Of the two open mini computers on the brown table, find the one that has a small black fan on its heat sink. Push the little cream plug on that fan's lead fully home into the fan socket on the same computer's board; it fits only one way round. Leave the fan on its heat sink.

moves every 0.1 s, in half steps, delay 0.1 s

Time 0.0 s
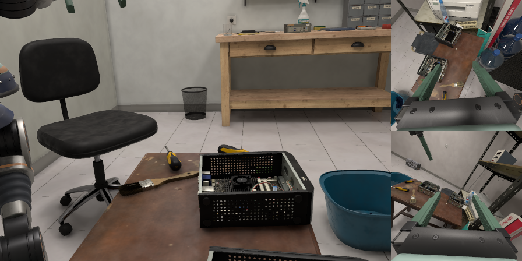C518 R379494368600507493496462408080e285549395 L458493410531573439408508463080e444460516

hold
R500504500 L500504500
R500512500e500512500 L500512500e500512500
R500524500e501526498 L500524500e500528500
R500536500e501538498 L500536500e500538500
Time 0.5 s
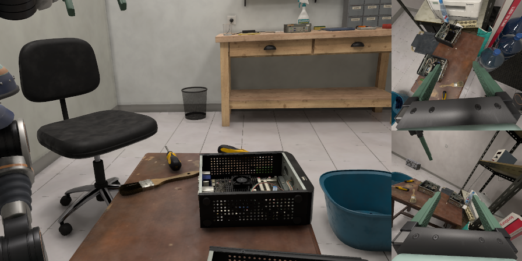C518 R379496368600507493497462408080e285550396 L458495410531573439408508463080e444460516

R500546500e499544502 L500546500e500542500
R500556500e493548511 L500556500e498544501
R500550500e495544506 L500550500e498542501
R500542500e500542500 L500542500e500540500
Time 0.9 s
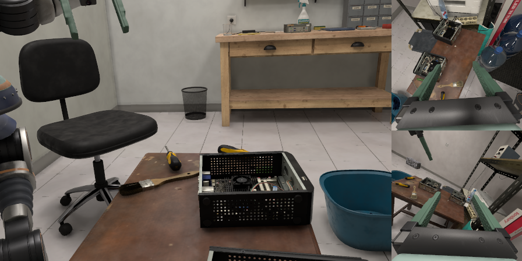C518 R379507368600507493496462408080e284559397 L458506410531573439407508463080e443469517

R500538500e501540498 L500538500e500540500
R500540500e500540500 L500540500e500542500
R500542500e500542500 L500542500e500542500
R500542500e500542500 L500542500e500542500
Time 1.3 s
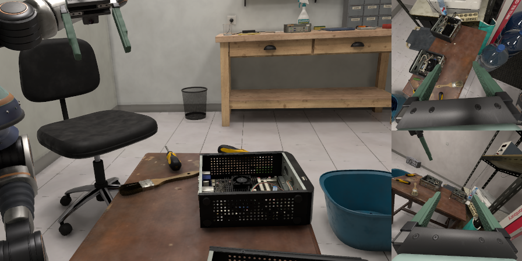C518 R379516369600507493496462408080e284568397 L458515410531573439408508463080e443478517

R500540500e499540498 L500540500e500542500
R500538500e501540498 L500538500e500540500
R500540500e502542499 L500540500e500542500
R500542500e500542500 L500542500e500542500
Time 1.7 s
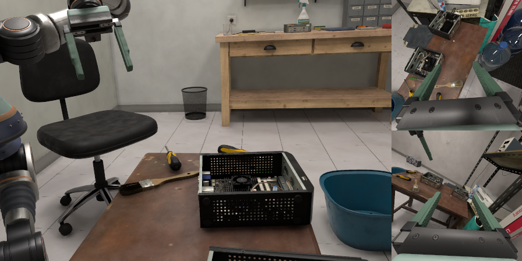C518 R379525369600507493496462408080e284577397 L458524410531573439408508463080e443487517

R500542500e500542500 L500542500e500542500
R500540500e501542498 L500540500e500542500
R500532500e506538492 L500532500e502544499
R500520500e507528489 L500520500e502532499
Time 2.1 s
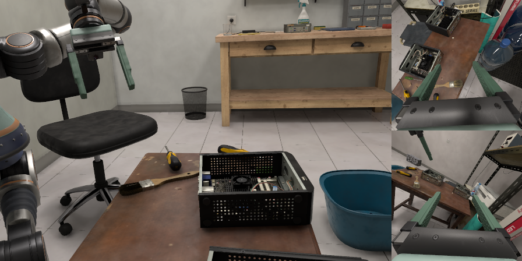C518 R379534369600507493497462408080e285586396 L458532410531573439408508463080e443496516

Le500512500
hold
hold
hold
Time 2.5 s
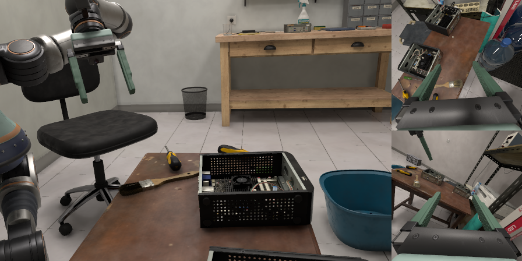C518 R379535368600507493496462408080e286590395 L458534410531573439408508463080e444500516

hold
L527508498501490502460
L557518496501480504500
L581526493502472506500
L596528492502466506500
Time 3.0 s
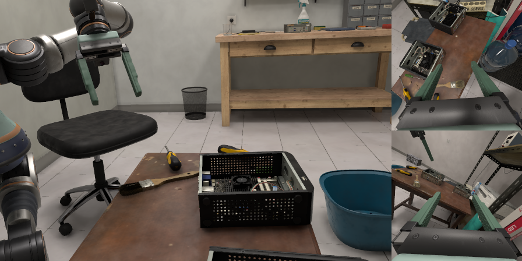C518 R379535369600507493496462408080e285590395 L464536409534574442410507456068e445500515

L600532493502464506500
L602534493502462506500
L600534491502462506500
L600534491501462504500
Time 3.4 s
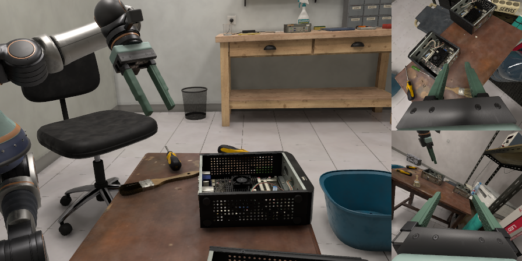C518 R379535369600507493496462408080e285590395 L485542408544577453425503434040e452502506

L600538491501462504500
L598542492502462506500
L594550493502462506500
L584554494503464503500
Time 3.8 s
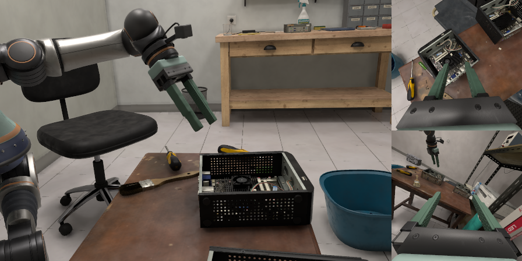C518 R379535369600507493496462408080e285590395 L507550406551580468446500416040e461515494

L563552496503470503500
L541542496501480502500
L518522499500490500500
hold
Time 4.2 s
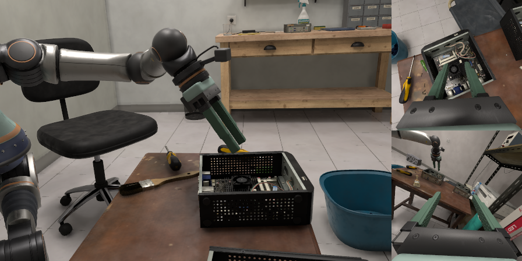C518 R379535369600507493496462408080e285590395 L521561405554582480465500406040e465531481

hold
hold
hold
L500522485500500500472
L500544473
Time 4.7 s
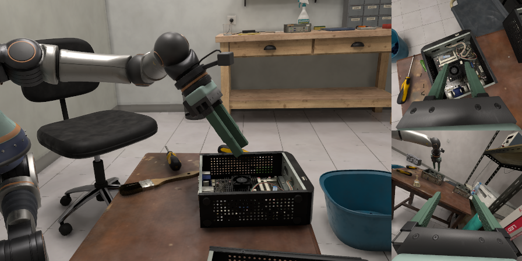C518 R379535368600507493496462408080e285590395 L522562405554582481467500406040e465532481

L498556465500502500500
L499548469
L505540482500502500500
L509530495
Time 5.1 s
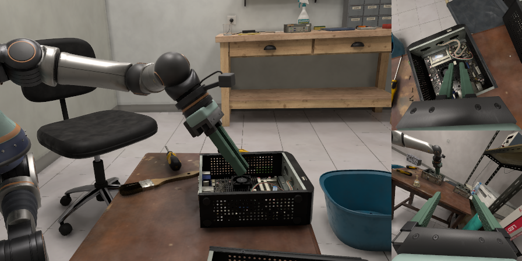C518 R379535369600507493496462408080e285590395 L522572399554582480466500406012e464538475

L511524501
L513522502
L518516503501500504500
L519508501505500511500
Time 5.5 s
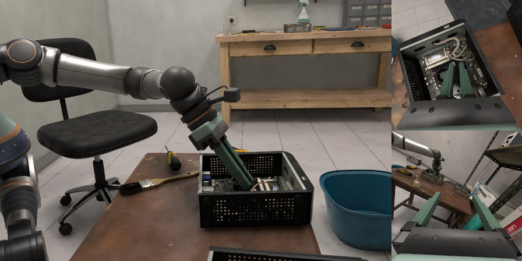C518 R379535368600507493496462408080e285590395 L524578398554582480466500406012e464540475

L518502499507500517500
L514498498508500519500
L513496500508500521500
L512498499508498521500
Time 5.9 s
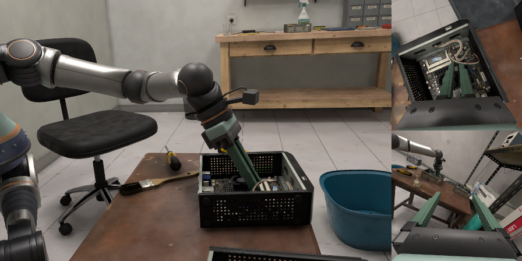C518 R379535369600507493496462408080e285590395 L528579398544588484465500406012e464541467

L514498498508498521500
L514496498508500521500
L512496499510500518500
L511496501509500516500
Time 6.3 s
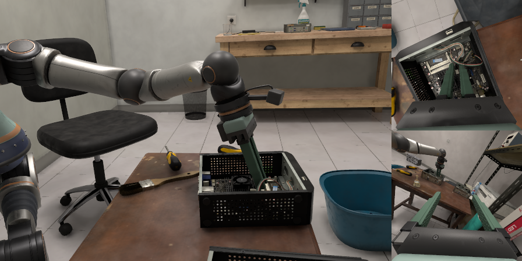C518 R379535368600507493496462408080e285590395 L531578398529595489465499406012e464537453

L499498504506500515500
L488502508505498511500
L484508509505498509500
L486512508505500509500
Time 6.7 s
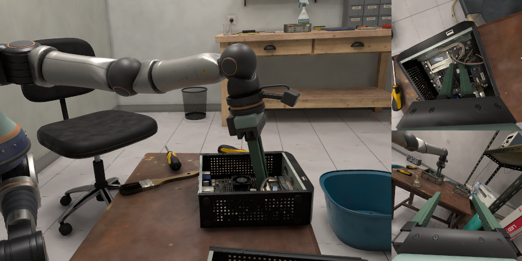C518 R379535369600507493496462408080e285590395 L531578398518598493465500406012e462530442

L493508506502500508500
hold
L500500500
hold
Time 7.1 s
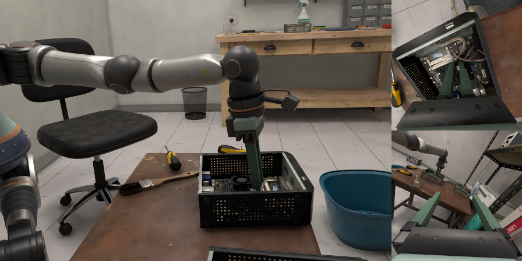C518 R379535369600507493496462408080e285590395 L529579399512599495465500406012e461528440

hold
L499502498
L499506496
L499510498
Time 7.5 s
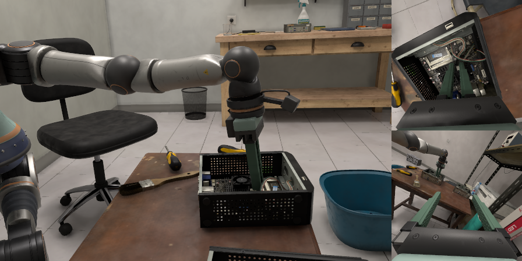C518 R379535369600507493496462408080e285590395 L529580399513599495465500406012e461528440

L502510499
L502508499
L500506500
L500506500
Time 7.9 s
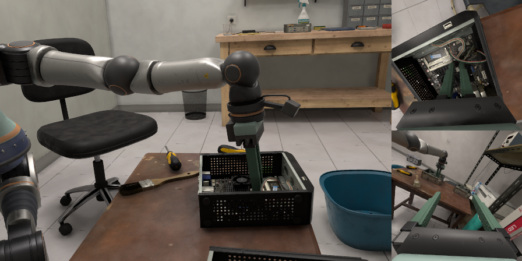C518 R379535369600507493496462408080e285590395 L529582398513599495465500406012e461529439

L500502500
hold
L500500500500500500488
L500500500
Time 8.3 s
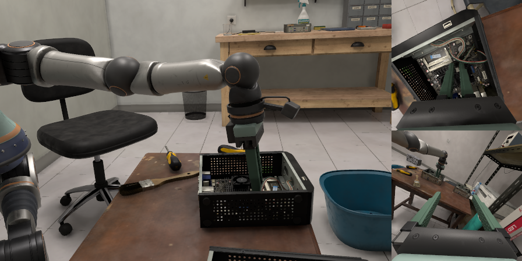C518 R379535369600507493496462408080e285590395 L529582399513599495465500406011e461529439

hold
hold
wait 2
L502494499497498490500
L504490499492496481500
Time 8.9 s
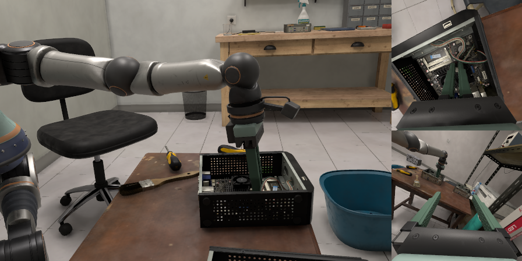C518 R379535368600507493496462408080e285590395 L529582398513599495466500406007e461529439

L502490501491494478500
L502490501491494476500
L505492503490492474500
L505494503490492474500
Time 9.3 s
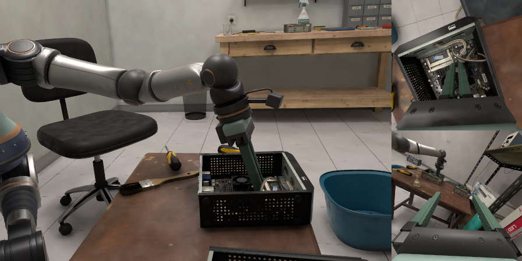C518 R379535369600507493497462408080e285590395 L530580399532594491470501404007e464538455

L507494502492490473500
L509496503492488473500
L511496503491488471500
L512496505493488471500
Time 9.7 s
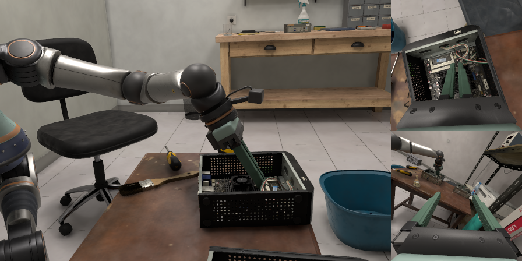C518 R379535369600507493497462408080e285590395 L532579400551585489479500402007e464541465

L507498504496488472500
L507502502496488474500
L506502500496490472500
L504502501496490472500
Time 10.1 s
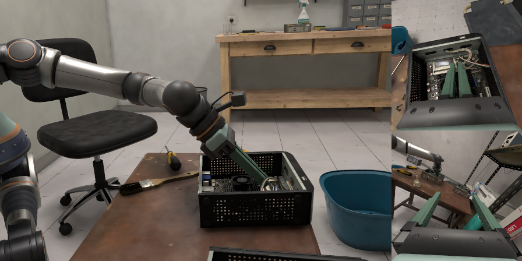C518 R379535369600507493496462408080e285590395 L533579401569572492488501401007e464542470

L505502503496490474500
L504504501496490474500
L504502499499494484500
L500502500500498494500
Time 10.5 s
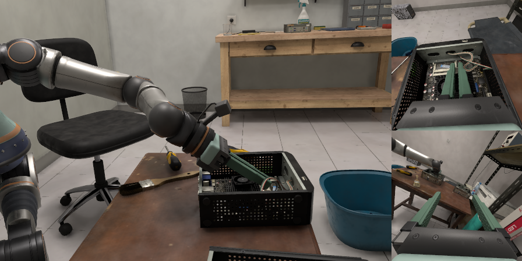C518 R379535369600507493496462408080e285590395 L534579401582557496496500400007e463545471

hold
L500500500
L502500499500500500509
L501502502
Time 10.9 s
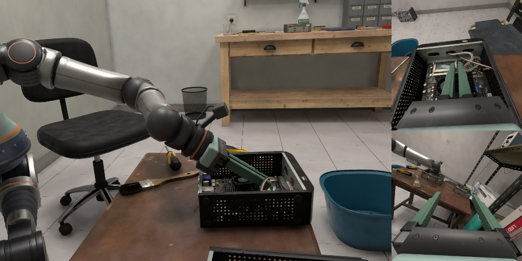C518 R379535369600507493496462408080e285590395 L535579401583556497496500400007e463546471

L501504502500498500500
L501506504500498500509
L501508504500498500500
L497504503500498500500
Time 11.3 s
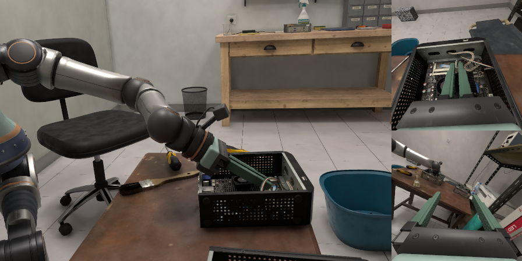C518 R379535369600507493496462408080e285590395 L535580402583556498497500400008e462546471

L494500500
L494496500501500504500
L492498500500500506509
L492498500500500506500
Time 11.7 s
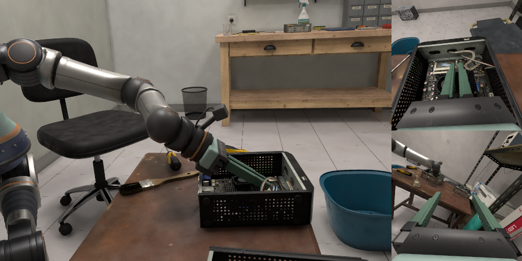C518 R379535369600507493496462408080e285590395 L534580402582557498498500400008e463546471

L494500500500500506500
hold
L498500501501500502500
hold
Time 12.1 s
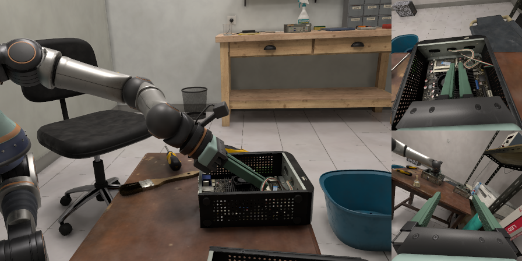C518 R379535369600507493496462408080e285590395 L533580402580560498498500400008e463545471

hold
L502494499
L501490498
L498490494
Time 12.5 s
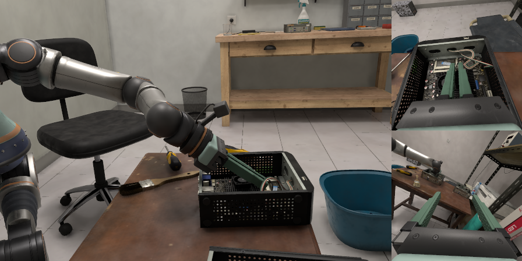C518 R379535369600507493496462408080e285590395 L533579402580560498498500400008e463545471

L494494493
L490498495
L490502495
L493506496
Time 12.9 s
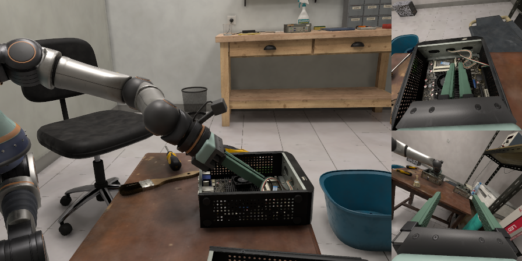C518 R379535369600507493496462408080e285590395 L531578401580560498498500400008e463545470

L495508497
L496506499
L496506499500500500500
L496506499500500500500
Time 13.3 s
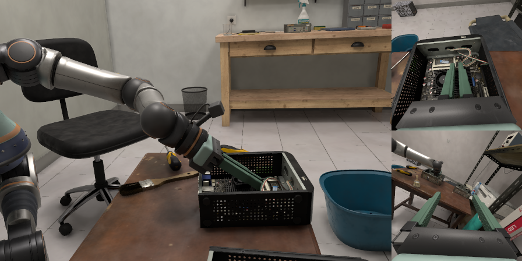C518 R379535369600507493496462408080e285590395 L531579400580560498498500400008e463546470

hold
hold
hold
L499504498500500494500e504488501
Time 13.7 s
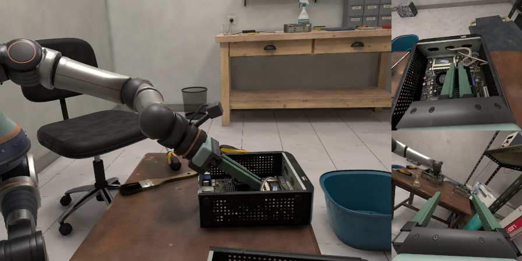C518 R379535369600507493496462408080e285590395 L530579400581559499498500400008e462546470

L500502500499500490500e506482505
L500502500500500492500
L500502500499500498500
hold
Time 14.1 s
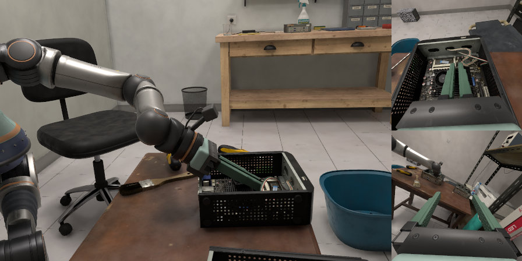C518 R379535369600507493496462408080e285590395 L530579400584554499498500400008e463544470

hold
L502502499
hold
hold
L502502499500500500490
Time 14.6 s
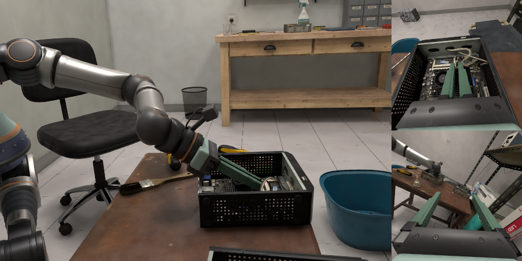C518 R379535369600507493496462408080e285590395 L530579400584555499498500400008e463544470

hold
hold
hold
L502500499500502500500
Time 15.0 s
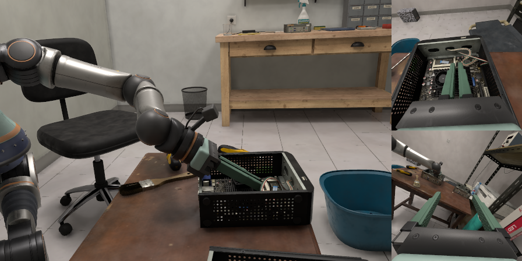C518 R379535369600507493496462408080e285590395 L530579400584555499499500400007e463544470

L498494499500504500500
L493488496500508500500
L492486486499510498500
L495490475499512498500
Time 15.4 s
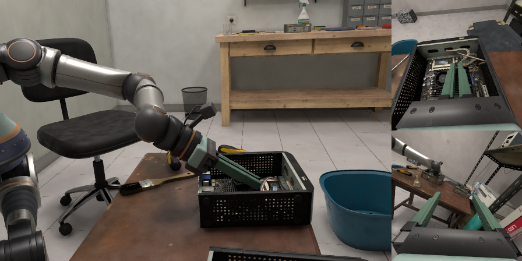C518 R379535369600507493496462408080e285590395 L529578400584554495494500400007e463543472

L503494468499512498500
L514496469499510498500
L517502474499510498500
L517506480500510500500
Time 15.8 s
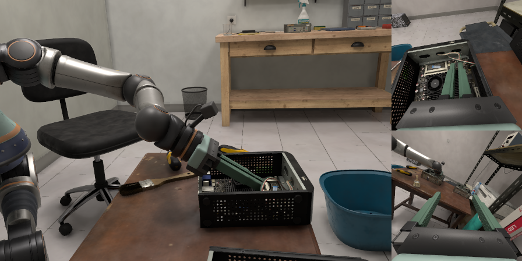C518 R379535369600507493496462408080e285590395 L531577393584553488486500401007e463543470

L514506485500508500500
L511508488500506500500
L508512491500504500500
L505512494500504500500
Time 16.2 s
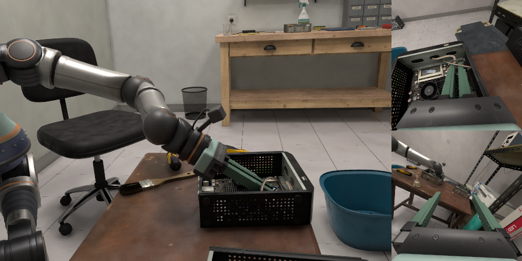C518 R379535369600507493496462408080e285590395 L534578390583553484481500402007e463544468

L502512493
L504512493501502502500
hold
hold
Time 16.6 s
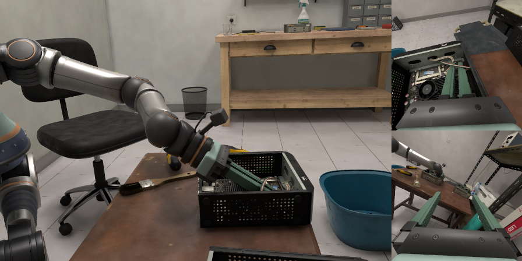C518 R379535369600507493496462408080e285590395 L535579389583553483479500402007e463545467

hold
L498512501
L497510505
L497508505
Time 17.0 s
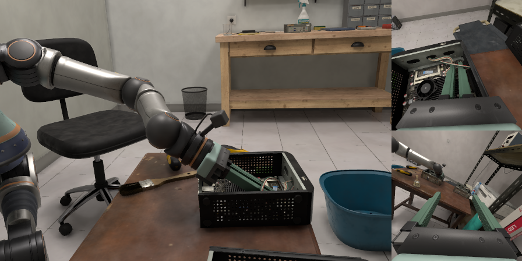C518 R379535369600507493496462408080e285590395 L534580389583553482479500402007e463545467

L499510504
hold
hold
L499512502
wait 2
L500506500502506501500
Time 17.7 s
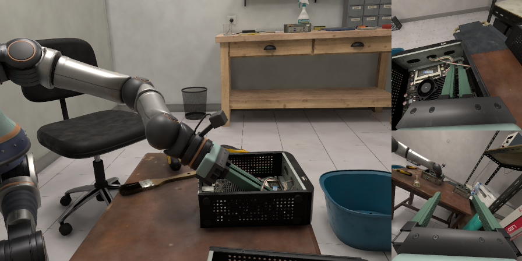C518 R379535369600507493496462408080e285590395 L534580389583553482479499402007e463545468

L501500498504514501500
L508500491506520500500
L514502485506522498500
L517506489504518499500
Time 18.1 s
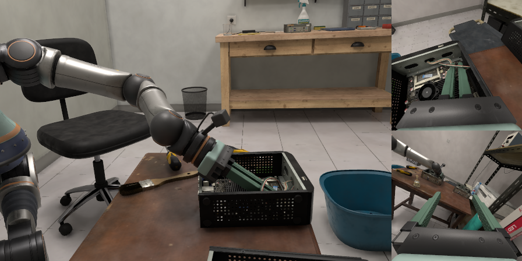C518 R379535369600507493496462408080e285590395 L535580388581553474468503405007e463543470

L517512493502510499500
L512512497502504499500
hold
hold
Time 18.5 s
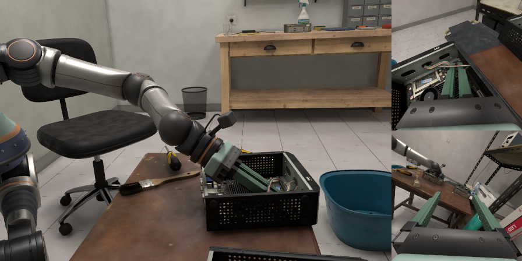C518 R379535369600507493496462408080e285590395 L538580387579553470462505408007e463543471

hold
L501502502
L499496502
hold
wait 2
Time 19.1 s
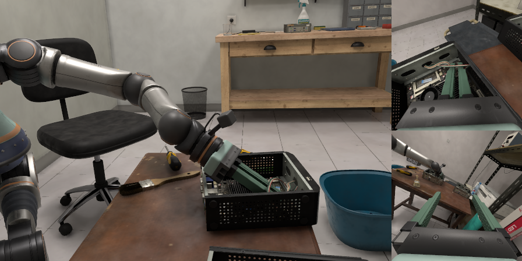C518 R379535369600507493496462408080e285590395 L537580387579553470462504408007e463543471

hold
hold
L504500499
L506500498
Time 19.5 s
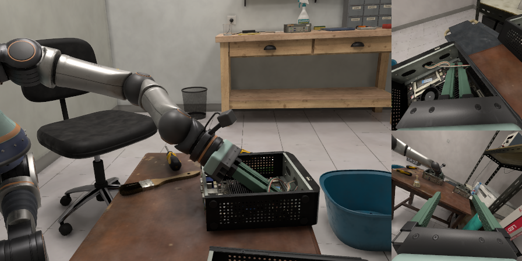C518 R379535369600507493496462408080e285590395 L538580387579553470462504408007e464543471

L507500496
L507502496
L508504498500498500500
L508508498
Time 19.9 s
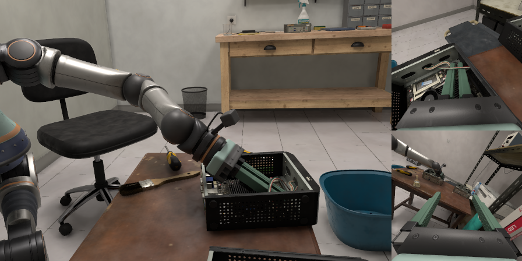C518 R379535369600507493496462408080e285590395 L539580386579553470462504408007e463543470

L508510498500498500500
L508508500500496500500
hold
hold
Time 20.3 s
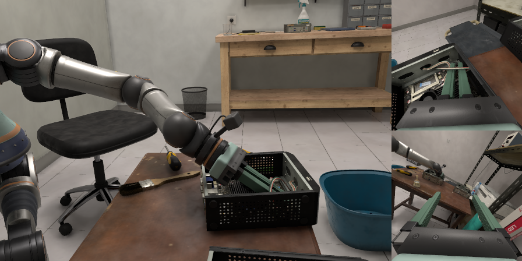C518 R379535369600507493496462408080e285590395 L540581385580553471464504407007e463544468

hold
L502502501505494496500
L504504499508488493500e498502473
L504504499513486494500
